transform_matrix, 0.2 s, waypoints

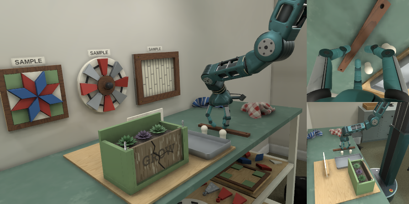R 452 -145 36, 0 -2 -100, 4 100 -2, 41, tips 0 -30 153, 24 14 152, -24 14 152. Base. Camera -13 751 361, 68 -70 -21, -72 -69 -7
matrix: -0.999 0.043 -0.001 0.452 0.043 0.999 -0.019 -0.145 0.000 -0.019 -1.000 0.036; gripper: 0.041; thumb: 0.000 -0.030 0.153; index: 0.024 0.014 0.152; middle: -0.024 0.014 0.152
base: 0.000 0.000 0.000

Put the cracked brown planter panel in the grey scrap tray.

matrix: -0.995 -0.099 0.002 0.449 -0.099 0.995 -0.018 -0.119 0.000 -0.019 -1.000 0.074; index: 0.025 0.014 0.152
